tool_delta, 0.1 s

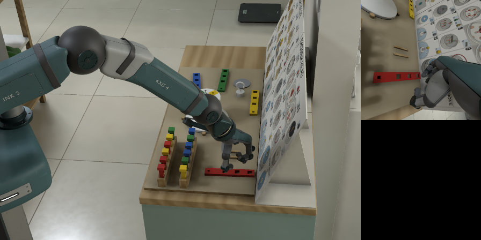R 90 1005 1153, -1 98 -22, 78 14 61, 21, tips 16 22 107, 17 72 108, 6 44 75. Base. Camera 1061, -4 59 81, 100 6 0

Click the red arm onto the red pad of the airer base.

R517516499504491483500t500500500i500500500m500500500 B500500500
